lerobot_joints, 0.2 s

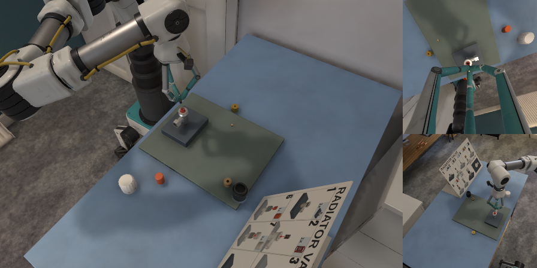R joints 94 66 -69 120 -82 107 17, 411 -252 169, 1 -1 -100, -80 -61 -1, 0, tips 0 -7 198, 4 2 199, -6 3 199. Torso joints 264. Base. Camera 818 -673 779, -37 46 -81, 82 57 -5
{"j1.pos": 94.2, "j2.pos": 66.3, "j3.pos": -69.0, "j4.pos": 119.8, "j5.pos": -82.2, "j6.pos": 106.8, "j7.pos": 17.1, "grip.pos": 0, "thumb_x.pos": 0.0, "thumb_y.pos": -7.2, "thumb_z.pos": 198.3, "index_x.pos": 4.0, "index_y.pos": 2.4, "index_z.pos": 198.5, "middle_x.pos": -6.2, "middle_y.pos": 3.5, "middle_z.pos": 198.5, "t1.pos": 264.5, "forward.pos": 0.0, "left.pos": 0.0, "turn_left.pos": 0.0}

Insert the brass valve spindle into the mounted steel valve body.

{"j1.pos": 94.3, "j2.pos": 65.0, "j3.pos": -69.3, "j4.pos": 119.8, "j5.pos": -81.6, "j6.pos": 106.7, "j7.pos": 18.1, "grip.pos": 0, "thumb_x.pos": 0.0, "thumb_y.pos": -0.4, "thumb_z.pos": 196.2, "index_x.pos": -3.0, "index_y.pos": -1.6, "index_z.pos": 195.5, "middle_x.pos": 1.8, "middle_y.pos": -1.5, "middle_z.pos": 195.5, "t1.pos": 264.5, "forward.pos": 0.1, "left.pos": 0.0, "turn_left.pos": 0.0}
